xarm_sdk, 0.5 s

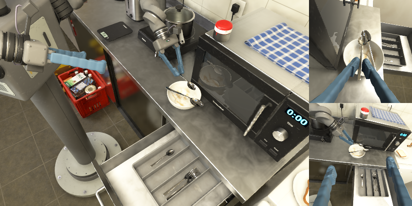R 419 -110 1283, 60 59 -54, 80 -49 36, 124. L 617 184 1034, 58 -44 -68, -61 -80 0, 7. Camera 726 -475 1660, -20 59 -79, 95 31 -1
right.set_servo_cartesian([419.4, -110.2, 1283.4, 146.6, -49.6, 85.2])
right.set_gripper_position(850)
left.set_servo_cartesian([616.6, 184.0, 1033.9, 179.9, -47.0, -37.2])
left.set_gripper_position(46)

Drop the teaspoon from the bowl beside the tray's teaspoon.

left.set_servo_cartesian([609.4, 86.0, 1035.8, 174.5, -46.7, -18.6])
left.set_gripper_position(0)
